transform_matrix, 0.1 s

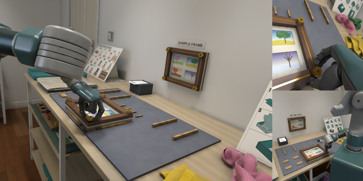R 338 -368 866, 2 1 -100, 36 -93 0, 33, tips 15 23 124, 24 71 125, 7 71 125, -10 40 65, -22 39 58. Base. Camera -231 -837 1188, 86 43 -27, 47 -88 10
matrix: 0.934 0.357 0.017 0.338 0.357 -0.934 0.007 -0.368 0.018 0.000 -1.000 0.866; gripper: 0.033; thumb: 0.015 0.023 0.124; index: 0.024 0.071 0.125; middle: 0.007 0.071 0.125; ring: -0.010 0.040 0.065; little: -0.022 0.039 0.058
base: 0.000 0.000 0.000

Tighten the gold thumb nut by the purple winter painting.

matrix: 0.903 0.429 0.011 0.338 0.429 -0.903 0.004 -0.368 0.012 0.001 -1.000 0.865; thumb: 0.015 0.024 0.124; index: 0.024 0.072 0.125; middle: 0.006 0.072 0.125; ring: -0.010 0.040 0.066; little: -0.022 0.039 0.059
